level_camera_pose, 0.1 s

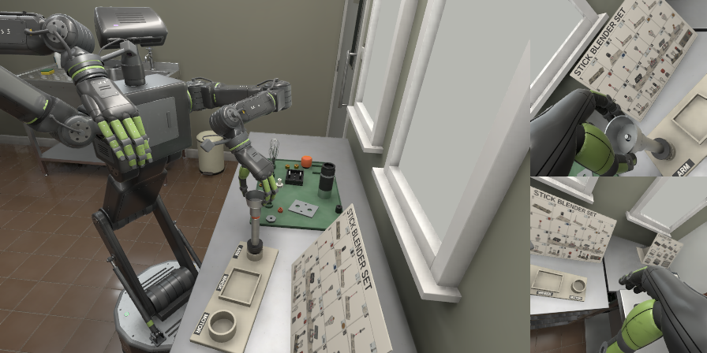R -264 279 564, 0 100 0, 78 0 -63, 96, tips 15 -12 123, 21 106 124, 4 106 125, -13 107 122, -28 104 102. L -9 487 713, 1 100 2, -87 0 50, 49, tips 15 -14 125, 24 -78 125, 7 -78 125, -10 -43 55, -22 -42 51. Base. Camera 721, 2 51 86, 100 -3 0
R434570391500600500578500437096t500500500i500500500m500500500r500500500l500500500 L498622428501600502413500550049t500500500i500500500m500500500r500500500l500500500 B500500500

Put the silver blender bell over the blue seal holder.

L498623428501600502413500550034t501488499i499506499m500505499
